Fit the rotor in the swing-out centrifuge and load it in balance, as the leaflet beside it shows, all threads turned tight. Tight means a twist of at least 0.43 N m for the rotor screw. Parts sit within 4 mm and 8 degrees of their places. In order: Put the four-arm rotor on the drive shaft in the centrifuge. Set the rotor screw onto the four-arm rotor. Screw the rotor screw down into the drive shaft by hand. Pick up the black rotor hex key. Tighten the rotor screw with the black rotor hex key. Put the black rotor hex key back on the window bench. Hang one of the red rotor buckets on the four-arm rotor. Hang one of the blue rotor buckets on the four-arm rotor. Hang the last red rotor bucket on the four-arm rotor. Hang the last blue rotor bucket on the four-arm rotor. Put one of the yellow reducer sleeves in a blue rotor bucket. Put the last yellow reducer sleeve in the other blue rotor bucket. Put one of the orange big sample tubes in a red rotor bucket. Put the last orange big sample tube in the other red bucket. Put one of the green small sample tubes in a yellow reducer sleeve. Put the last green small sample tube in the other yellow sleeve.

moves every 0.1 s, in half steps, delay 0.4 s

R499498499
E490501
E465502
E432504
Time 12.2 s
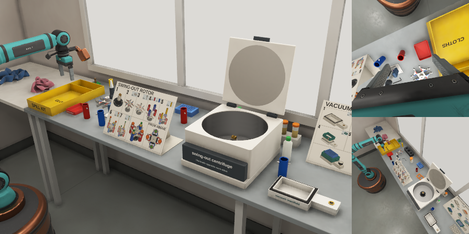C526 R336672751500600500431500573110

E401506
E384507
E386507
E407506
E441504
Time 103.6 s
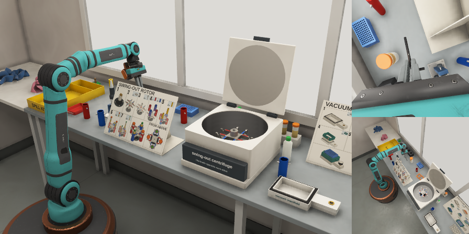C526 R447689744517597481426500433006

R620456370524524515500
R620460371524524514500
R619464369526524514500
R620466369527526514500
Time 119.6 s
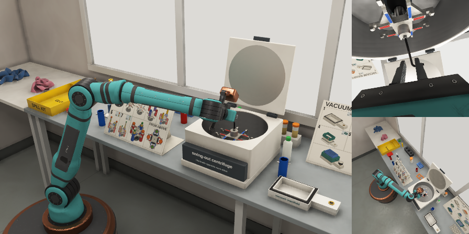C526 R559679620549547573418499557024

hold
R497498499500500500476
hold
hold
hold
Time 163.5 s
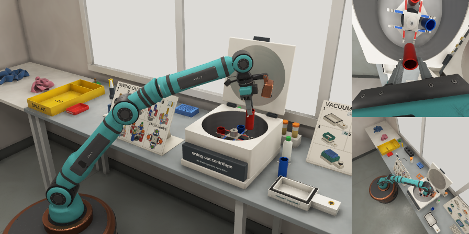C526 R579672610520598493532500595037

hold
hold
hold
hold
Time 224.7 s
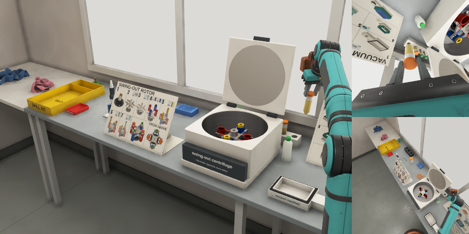C526 R640653615496594535401500489033

R317530507490426497500
R322536513492424499500
R331538517494426499500
R352542513496434500500
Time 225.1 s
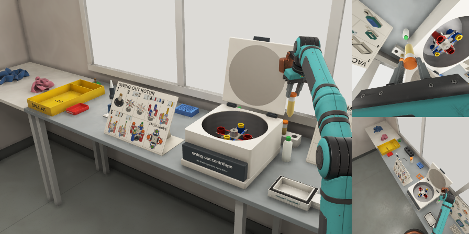C526 R617651609493597525405501469033

R377546508497446500500
R415554503500460500500
R448560500501474501500
R473562499
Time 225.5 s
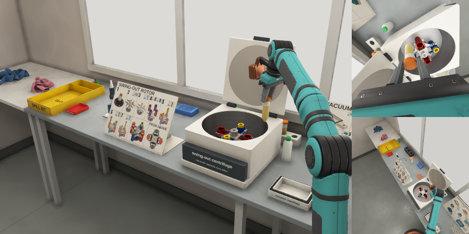C526 R590657611487598516424500435033

R489556499
R495538496
R498518497500498500500
hold
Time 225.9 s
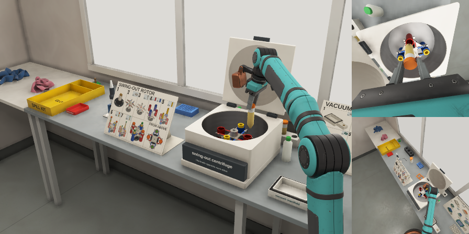C526 R577666612484598513439500421033

hold
hold
R499508498
R497518500498500501500
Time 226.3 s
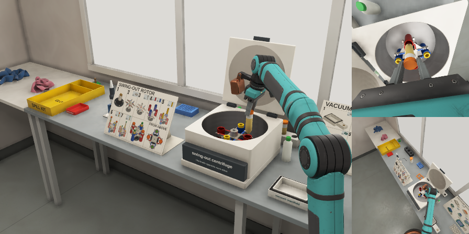C526 R576672612483598512441500420033

R497528500
R497532500
R499536498
R500536497
R500540497
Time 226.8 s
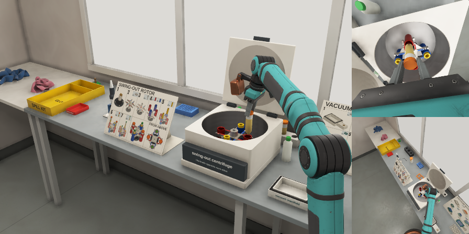C526 R575674612483598512441499419033

R500544497
R500552497
R500560497
R499562496
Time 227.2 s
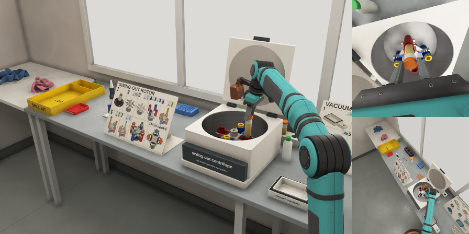C526 R575679613483598511441499419033

R499560496
R499550496
R500538497
R500522497
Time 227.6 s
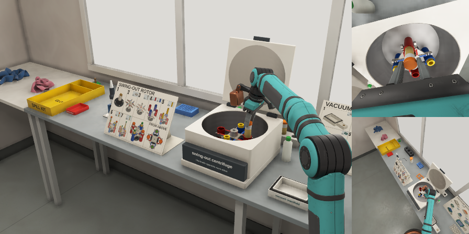C526 R575687613483598511441499419033

hold
hold
hold
hold
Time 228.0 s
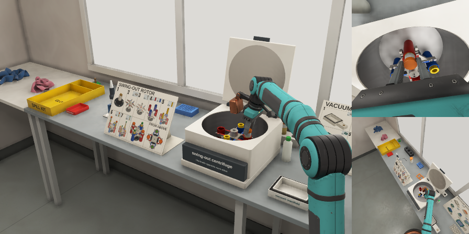C526 R575696613483598511441499419033

R500500497500500500515
hold
hold
hold
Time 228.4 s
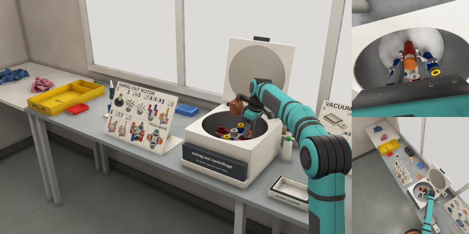C526 R575697613483598512441499419033

R502484496
R505464494
R513436491
R525408487501500502500
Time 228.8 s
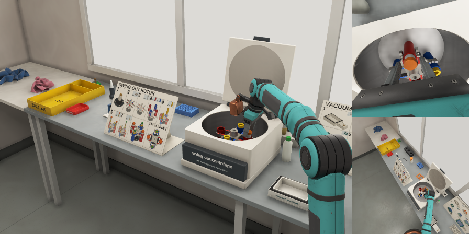C526 R575698613483598511441499419048

R545386487
R569370486502500503500
R593364489504500505500
R612364490
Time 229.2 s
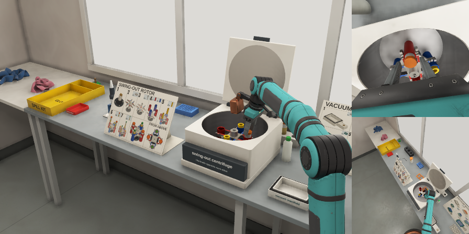C526 R576692612483598512441499419048

R626372492504500505500
R636382497504502505500
R646392500504502505500
R652400505505502504500
